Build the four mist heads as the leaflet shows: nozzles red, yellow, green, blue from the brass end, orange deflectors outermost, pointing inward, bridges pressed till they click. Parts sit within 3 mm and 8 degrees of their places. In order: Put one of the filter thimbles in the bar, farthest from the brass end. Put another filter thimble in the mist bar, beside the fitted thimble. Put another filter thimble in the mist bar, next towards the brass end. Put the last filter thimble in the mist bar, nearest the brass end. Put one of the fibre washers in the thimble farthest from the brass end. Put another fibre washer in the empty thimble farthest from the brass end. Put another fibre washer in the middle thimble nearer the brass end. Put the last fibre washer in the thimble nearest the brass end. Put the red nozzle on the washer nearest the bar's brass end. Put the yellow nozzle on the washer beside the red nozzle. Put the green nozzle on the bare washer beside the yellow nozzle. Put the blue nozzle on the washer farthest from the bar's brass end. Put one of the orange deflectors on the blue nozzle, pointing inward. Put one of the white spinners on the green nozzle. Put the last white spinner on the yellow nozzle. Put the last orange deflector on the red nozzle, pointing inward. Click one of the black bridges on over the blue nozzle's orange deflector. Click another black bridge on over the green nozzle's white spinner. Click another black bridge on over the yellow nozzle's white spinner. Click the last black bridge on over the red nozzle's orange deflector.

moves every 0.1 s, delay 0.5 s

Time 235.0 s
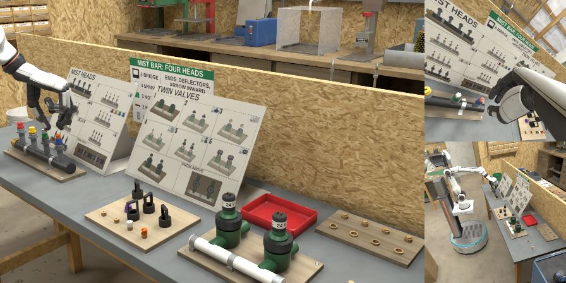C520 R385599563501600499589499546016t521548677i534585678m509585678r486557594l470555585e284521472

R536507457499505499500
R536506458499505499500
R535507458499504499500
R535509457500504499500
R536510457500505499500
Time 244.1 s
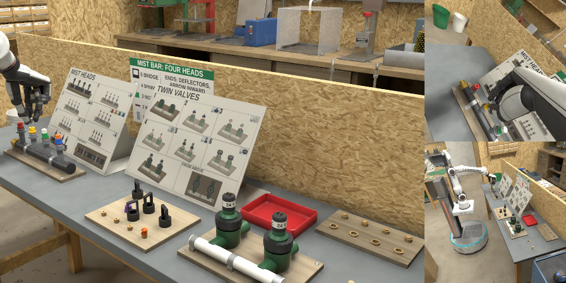C520 R350604601502600502522497598006t521553676i534578678m509580678r486559584l470558576e294519479

hold
hold
hold
hold
R501499498
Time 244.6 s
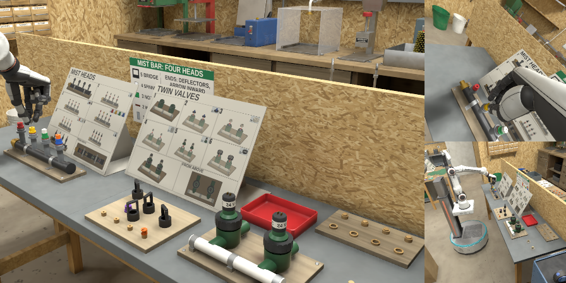C520 R350605600501600503522497598006t521553676i534578678m509580678r486559584l470558576e294519479

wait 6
R500503499499500500500
R500507499499500499500
R500507500
R500505500
R500504499
R500504499
R500502499
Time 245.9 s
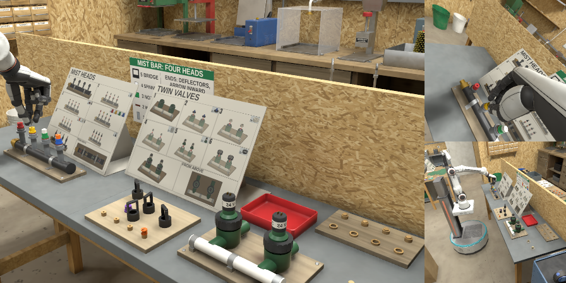C520 R350606600502600502522498598006t521553676i534578678m509580678r486559584l470558576e294519480

hold
hold
Rt499503499i500499499
Rt500501500i500499500m500499500
Rt500499500i500501500m500501500
